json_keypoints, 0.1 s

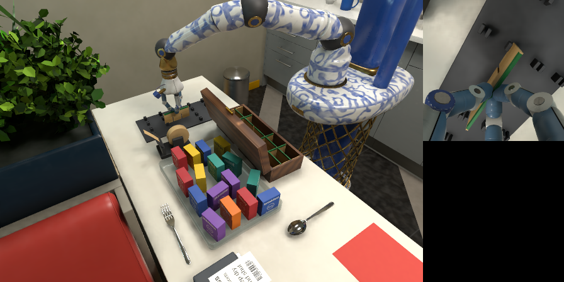R 591 -278 70, 1 3 -100, 0 -100 -3, 0, tips 0 -9 146, 5 4 146, -6 4 145. Base. Camera 905 584 674, -36 -66 -66, -86 51 -4
{"arm": {"points": [590.5, -282.1, 190.1, 591.3, -268.0, 70.5, 591.3, -287.9, 69.8], "thumb": [0.0, -9.3, 146.0], "index": [4.9, 4.0, 145.7], "middle": [-5.6, 3.8, 145.2]}, "base": [0.0, 0.0, 0.000]}

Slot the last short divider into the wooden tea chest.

{"arm": {"points": [590.7, -282.2, 194.4, 591.5, -258.7, 75.1, 591.5, -297.3, 73.8], "thumb": [0.0, 10.7, 133.6], "index": [-18.1, -10.8, 126.5], "middle": [17.1, -10.4, 126.5]}, "base": [0.0, -0.1, 0.000]}
